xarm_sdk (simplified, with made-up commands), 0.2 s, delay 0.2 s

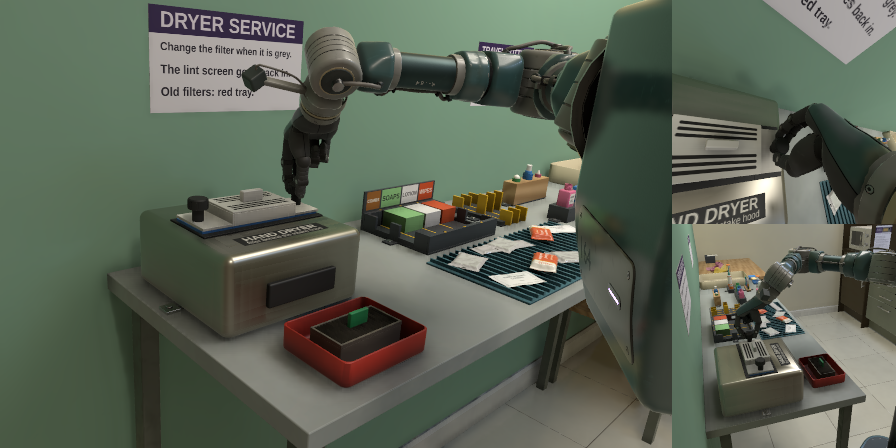R 435 -469 156, 0 -1 -100, 46 -89 1, 19, tips 14 28 124, 24 62 125, 7 62 125, -10 41 58, -21 41 53. Base. Camera 215 378 372, 17 -94 -30, -98 -20 8
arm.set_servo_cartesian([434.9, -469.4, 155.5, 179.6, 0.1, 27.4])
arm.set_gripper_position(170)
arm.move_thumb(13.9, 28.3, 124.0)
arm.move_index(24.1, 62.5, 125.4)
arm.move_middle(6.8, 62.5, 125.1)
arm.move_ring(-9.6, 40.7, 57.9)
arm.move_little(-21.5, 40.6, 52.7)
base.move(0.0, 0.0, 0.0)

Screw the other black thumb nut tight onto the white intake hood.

arm.set_servo_cartesian([434.0, -469.0, 155.5, 179.0, -0.2, -27.2])
arm.set_gripper_position(34)
arm.move_thumb(18.9, 61.3, 110.0)
arm.move_index(20.7, 44.4, 118.3)
arm.move_middle(5.6, 45.9, 117.6)
arm.move_ring(-10.6, 41.7, 55.9)
arm.move_little(-21.3, 40.8, 51.9)
